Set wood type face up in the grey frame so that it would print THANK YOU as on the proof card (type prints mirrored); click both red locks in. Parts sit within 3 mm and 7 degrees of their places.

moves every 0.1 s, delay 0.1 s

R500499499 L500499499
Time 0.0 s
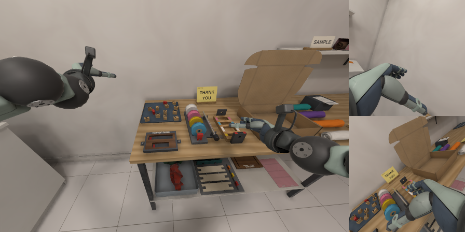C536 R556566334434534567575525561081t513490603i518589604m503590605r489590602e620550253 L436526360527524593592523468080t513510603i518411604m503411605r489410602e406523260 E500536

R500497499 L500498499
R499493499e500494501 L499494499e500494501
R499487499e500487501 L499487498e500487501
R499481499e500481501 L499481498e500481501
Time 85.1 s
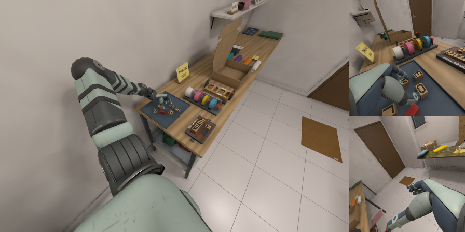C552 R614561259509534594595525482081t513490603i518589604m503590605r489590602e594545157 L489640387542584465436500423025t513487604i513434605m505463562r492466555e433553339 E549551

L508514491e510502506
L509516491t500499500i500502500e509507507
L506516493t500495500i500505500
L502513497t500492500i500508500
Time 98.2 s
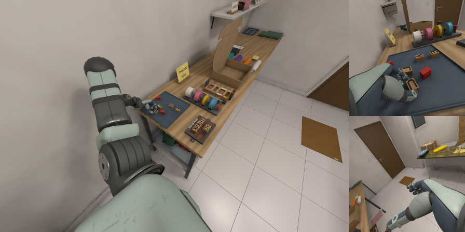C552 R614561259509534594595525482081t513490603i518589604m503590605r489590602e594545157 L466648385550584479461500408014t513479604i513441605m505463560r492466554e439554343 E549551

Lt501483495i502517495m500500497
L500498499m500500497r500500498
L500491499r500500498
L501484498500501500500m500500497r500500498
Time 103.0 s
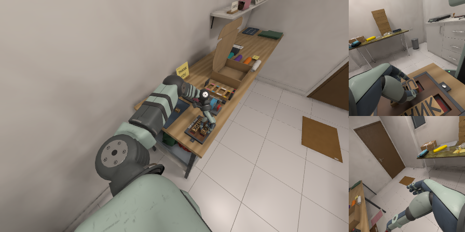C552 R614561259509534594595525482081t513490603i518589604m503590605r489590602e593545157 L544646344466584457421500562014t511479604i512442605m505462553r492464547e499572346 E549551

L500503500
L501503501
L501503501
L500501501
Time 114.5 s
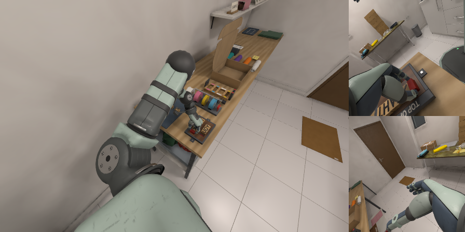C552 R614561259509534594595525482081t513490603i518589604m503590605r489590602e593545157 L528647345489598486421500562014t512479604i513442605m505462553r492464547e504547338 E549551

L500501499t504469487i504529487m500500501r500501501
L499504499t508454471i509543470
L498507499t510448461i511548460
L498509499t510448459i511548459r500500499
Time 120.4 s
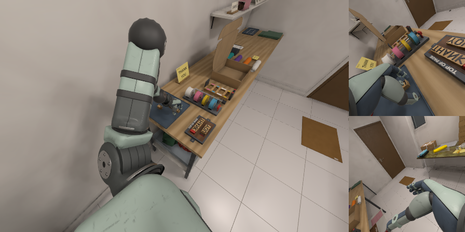C552 R614561259509534594595525482081t513490603i518589604m503590605r489590602e593545157 L504637375515598490448500415025t513487604i513434605m505464562r492466555e484528334 E549551

L484499518501468501500
L484499518500468500500
L484500518500468500500
L483500518500468500500
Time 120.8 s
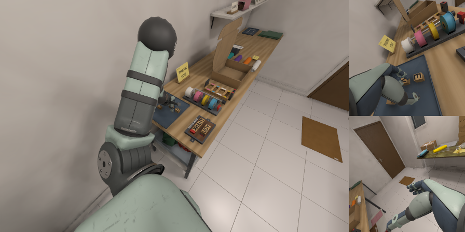C552 R614561259509534594595525482081t513490603i518589604m503590605r489590602e593545158 L498637383518598498492500400025t513487604i513434605m505464562r492466555e492528331 E549551

L483499518501468501500
L483499519500468501500
L484500519500468500500
L484500519500468500500
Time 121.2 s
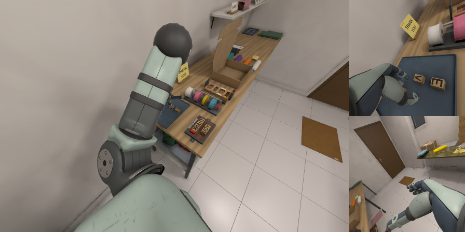C552 R614561259509534594595525482081t513490603i518589604m503590605r489590602e593545158 L491637391517598506538499407025t513487604i513434605m505464562r492466555e500531329 E549551

L484500518501468501500
L483499518501468501500
L484499518500468500500
L484500519500468500500
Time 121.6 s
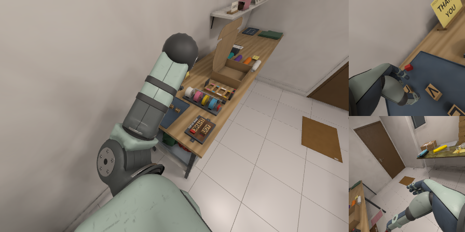C552 R614561259509534594595525482081t513490603i518589604m503590605r489590602e593545157 L484637400512598513575500434025t513487604i513434605m505464562r492466555e503536332 E549551

L484500519500468501500
L484500519500468501500
L484500519500468500500t500499500
L484500519500468500500
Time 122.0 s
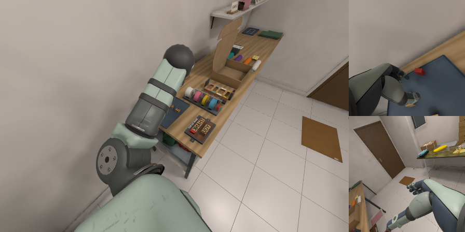C552 R614561259509534594595525482081t513490603i518589604m503590605r489590602e593545157 L478637408505598517597500476025t513487604i513434605m505464562r492466555e502545338 E549551

L484499519500469500500
L486499517500472500500
L487499515501475501500
L491499511501482501500
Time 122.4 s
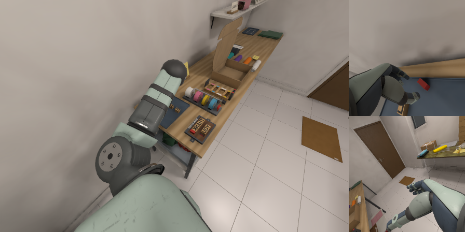C552 R614561259509534594595525482081t513490603i518589604m503590605r489590602e593545157 L472637415497598517598500517024t513486604i513434605m505464562r492466555e498560345 E549551

L494499506500488500500
L497498502
hold
L500499499
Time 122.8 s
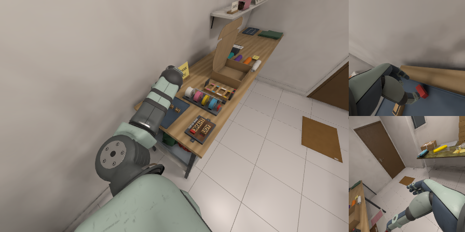C552 R614561259509534594595525482081t513490603i518589604m503590605r489590602e593545157 L470637417495599517596500528024t513486604i513434605m505464562r492466555e496566347 E549551

hold
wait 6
L500499499500499500500
hold
hold
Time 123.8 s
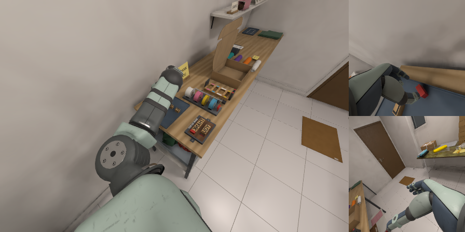C552 R614561259509534594595525482081t513490603i518589604m503590605r489590602e593545157 L471637417495599516596500528024t513486604i513434605m505464562r492466555e496567347 E549551

hold
L500504499
L501511499
L501517499
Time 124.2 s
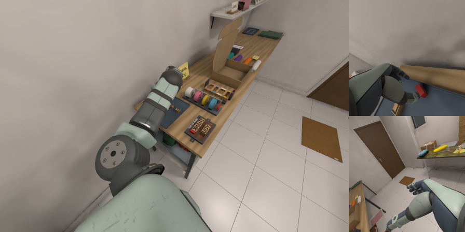C552 R614561259509534594595525482081t513490603i518589604m503590605r489590602e593545157 L471639417495599516596500528024t513486604i513434605m505464562r492466555e496569347 E549551

L501520500501500500500t500498500i500501500
L500517500t500495500i500505500
L500512499t500492500i500508500
L499506499t500496500i500510500
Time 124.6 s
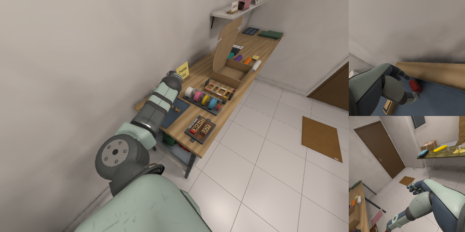C552 R614561259509534594595525482081t513490603i518589604m503590605r489590602e593545157 L471647417495598517596500528018t513482604i513439605m505464562r492466555e495574347 E549551

Lt500496500i500505500
Li500502499
Lt501491498i501507498m500500499r500500499
Lt501484496i502514496m500500497r500500497
Lt501483495i502516495
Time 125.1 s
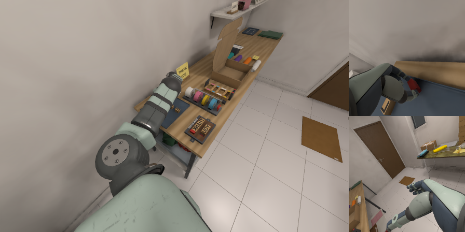C552 R614561259509534594595525482081t513490603i518589604m503590605r489590602e593545157 L471647418495598517596500528014t513480604i513442605m506464561r492466554e495575348 E549551

L500498498t501483495i502517495m500500497
L500492498m500500497r500500498
L501484498r500500498
L505477492500502500500m500500497r500500498
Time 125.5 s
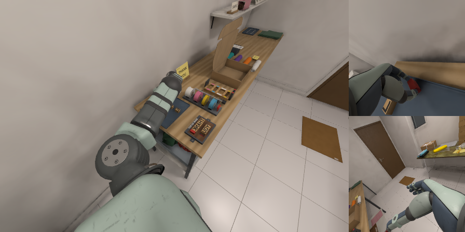C552 R614561259509534594595525482081t513490603i518589604m503590605r489590602e593545157 L472644417495598517596500528013t513479604i513442605m506464557r492466551e496572347 E549551

L511476485500505500500
L519484476500508500500m500500497r500500498
L525493470500510500500
L527498467500511500500e520468480
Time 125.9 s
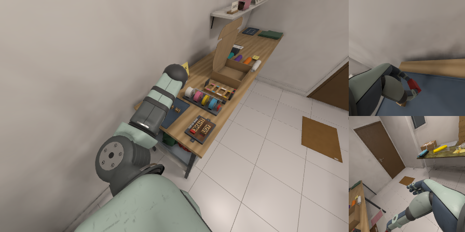C552 R614561259509534594595525482081t513490603i518589604m503590605r489590602e593545157 L479638409497598518598499518013t513479604i513442605m506464554r492466549e502556342 E549551

L527499467499511500500m500499499r500499498
L527500466499511500500
L528500466500511500500
L529499465500512500500
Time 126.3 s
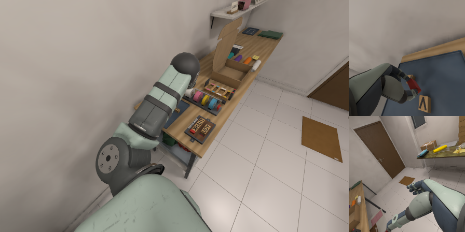C552 R614561259509534594595525482081t513490603i518589604m503590605r489590602e593545157 L491638395500598518600500502014t513479604i513442605m506463553r492465548e509545333 E549551

L529499465499512500500r500499499
L529499464499512500500
L530499463500512500500
L531499463500512500500
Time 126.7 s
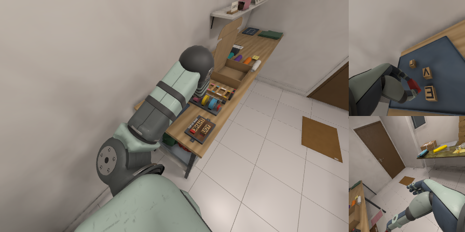C552 R614561259509534594595525482081t513490603i518589604m503590605r489590602e593545157 L504638380503598517599500484014t513479604i513442605m506463553r492464547e515538323 E549551

L531500462500513500500
L532500461499513500500
L533499461499513499500e516493469
L533499461500514499500e515494468
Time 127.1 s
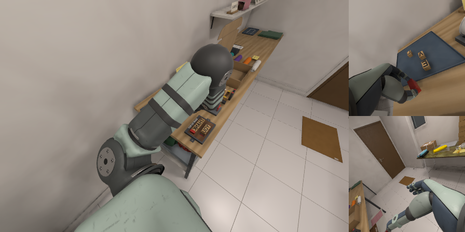C552 R614561259509534594595525482081t513490603i518589604m503590605r489590602e593545157 L518638364506598516594500466014t513479604i513442605m506463553r492464547e521534311 E549551

L534500460500514500500e509495477
L534500459500514500500e504498489
L534500460500514500500e503500493
L529502465499513500500e506503493
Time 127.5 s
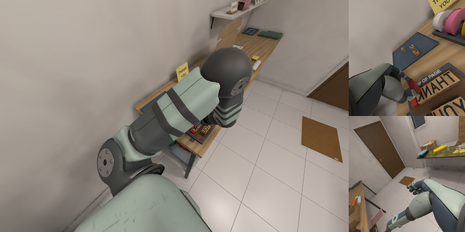C552 R614561259509534594595525482081t513490603i518589604m503590605r489590602e593545158 L533638347509598515585500447014t513479604i513442605m506463553r492464547e524532304 E549551

L524506472499510500500e508508496
L514510483500506499500e508511501
L506513492500503499500e506513506
L501509498e503510506
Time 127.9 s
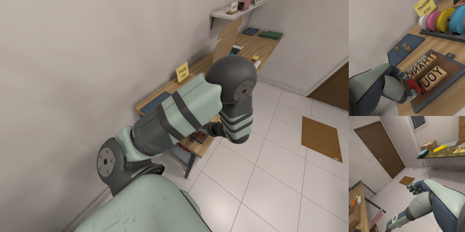C552 R614562259509534594595525482081t513490603i518589604m503590605r489590602e593545158 L540642338511598514579500438014t513479604i513442605m506463553r492464547e526536304 E549551

hold
hold
L498499500
hold
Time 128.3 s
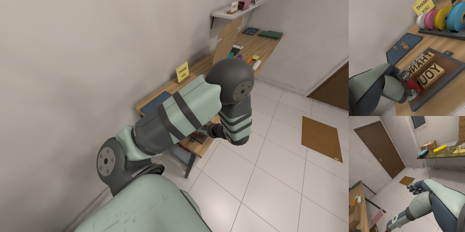C552 R614561259509534594595525482081t513490603i518589604m503590605r489590602e593545158 L540642338511598514579500438014t513479604i513442605m506463553r492464547e527537305 E549551

hold
L498500501
L497500502
hold
hold
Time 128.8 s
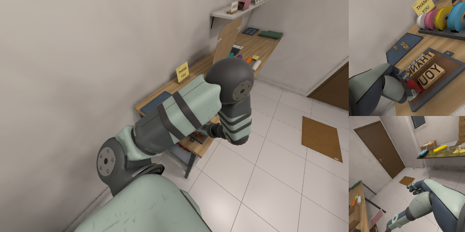C552 R614561259509534594595525482081t513490603i518589604m503590605r489590602e593545158 L540643339511598514579500438014t513479604i513442605m506463553r492464547e526537305 E549551

L499500500
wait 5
L499500501
L500502502
L501503502
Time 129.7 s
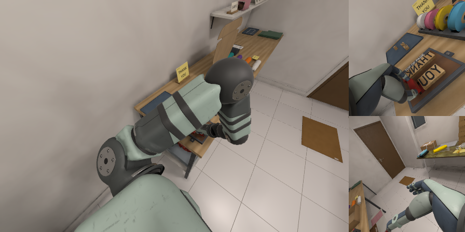C552 R614561259509534594595525482081t513490603i518589604m503590605r489590602e593545158 L540643339511598514579500438014t513479604i513442605m506463553r492464547e527537306 E549551

L502502503
L501502503
L500503502
L499504500
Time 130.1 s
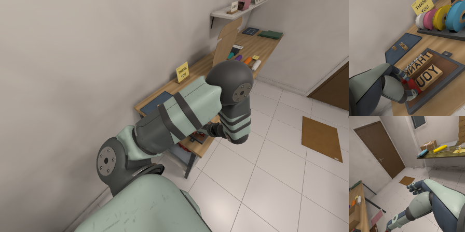C552 R614561259509534594595525482081t513490603i518589604m503590605r489590602e593545158 L541644340511598514579500438014t513479604i513442605m506463553r492464547e527539306 E549551

L498504500500501499500
L498504500
L498504500500500500500
L498503500
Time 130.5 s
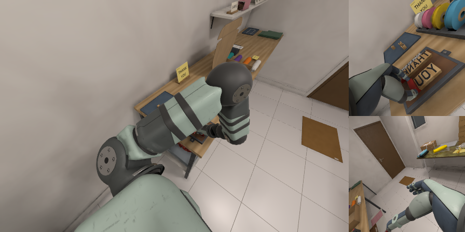C552 R614561259509534594595525482081t513490603i518589604m503590605r489590602e593545158 L541646340512598513578499438014t513479604i513442605m506463553r492464547e528540306 E549551

hold
hold
L498500500t502479493i502520493r500500501
L498502500t505462481i506536481m500500501
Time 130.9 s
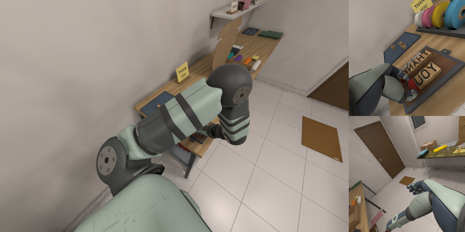C552 R614561259509534594595525482081t513490603i518589604m503590605r489590602e593545158 L541647340511598513578499438014t513479604i513442605m506463553r492464547e528540306 E549551

L498505499t509449463i511547462
L498507499t509448460i512548460
L498509499t509449460i512549459m500500499
L497511500t509452462
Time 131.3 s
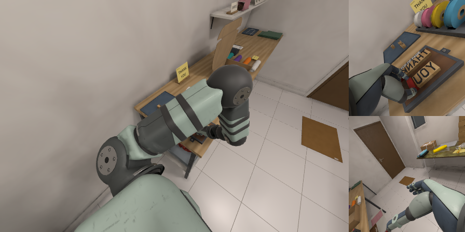C552 R614561259509533594595525482081t513490603i518589604m503590605r489590602e593545159 L542648340512598514578499438010t513473602i513438603m506463554r492464547e529541307 E549551

L495511501i512553461r500499499
L494512501t508455464
L494512501
hold
